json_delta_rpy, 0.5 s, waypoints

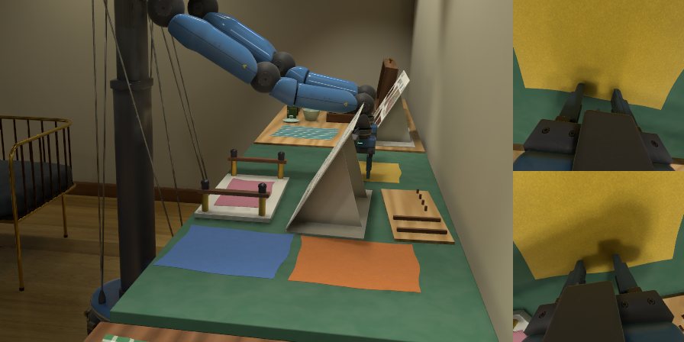R 681 -100 817, 0 0 -100, 100 -3 0, 50. L 688 125 817, 0 0 -100, -100 3 0, 50. Base. Camera 692 -2071 1338, -17 95 -26, 98 18 2

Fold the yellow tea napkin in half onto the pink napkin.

{"right": {"position": {"x": 0.5, "y": -0.1, "z": -5.2}}, "left": {"position": {"x": 0.0, "y": 0.0, "z": -4.4}}}
